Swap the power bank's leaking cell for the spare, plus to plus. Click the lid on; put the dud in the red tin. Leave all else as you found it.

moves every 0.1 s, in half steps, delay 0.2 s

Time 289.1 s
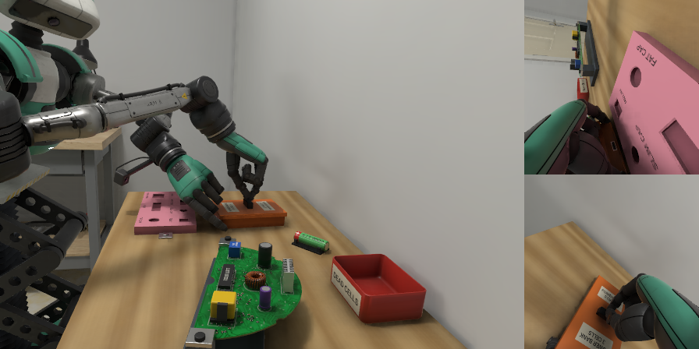C513 R495552428500600500595500533000t516553619i516562624m507545564r490543557l478541552e419517353 L481564423563574522466500594056t513504625i513409626m506455563r490457556l478459551e424522517

Rt500501499i501495498m500499504r500499503l501499502
Rt501512494i502486495l501499502
Rt502517492i503482493m499500500r500499500l501500500
Rt502512495m500501498r500500498l500501499
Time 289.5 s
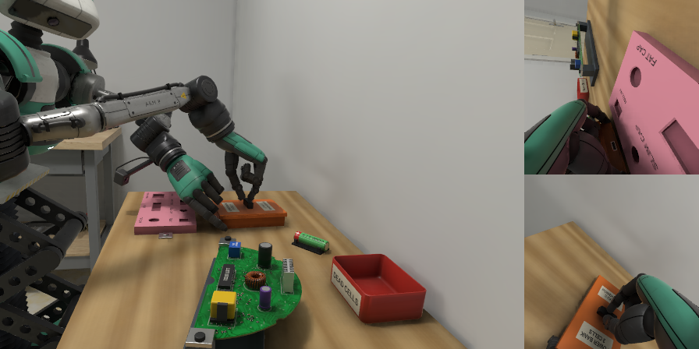C513 R494551428500600500595500533000t516545622i516564625m507544564r490543558l478541552e419517353 L481564423563574522466500594056t513504625i513409626m506455563r490457556l478459551e424522517

Rt500502500i501489497m500500497l500501498
Rt500493503i500498500m500500497r500501498l500501498
Rt499490504i499502501m500501499l500501499
Rm500500502r500500501l500500501
